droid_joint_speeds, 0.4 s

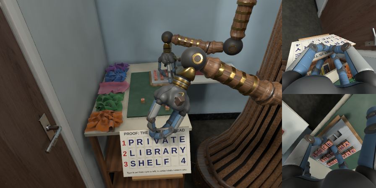R joints 34 -2 -12 103 0 -101 -25, 490 -395 839, -1 1 -100, 100 6 -1, 25, tips 0 -23 179, 137 0 165, 0 22 178, -136 0 165. L joints -49 -11 49 125 -19 -88 -141, 587 402 1028, 48 43 -76, 58 49 65, 4, tips 0 12 175, 11 0 175, 0 -12 176, -11 -1 176. Torso joints 556. Base. Camera 575 835 1484, 9 -83 -55, -100 -6 -8

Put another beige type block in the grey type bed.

[0.00, 0.01, 0.00, 0.02, 0.00, -0.02, 0.00, 0.85, 0.000, 0.000, 0.000, 0.000, 0.000, 0.000, 0.000, 0.002, 0.000, 0.000, 0.000, 0.000, 0.00, 0.00, 0.00, 0.00, 0.00, 0.00, 0.00, 1.00, 0.000, 0.000, 0.000, 0.000, 0.000, 0.000, 0.000, 0.000, 0.000, 0.000, 0.000, 0.000, 0.000, 0.000, 0.000, 0.000]
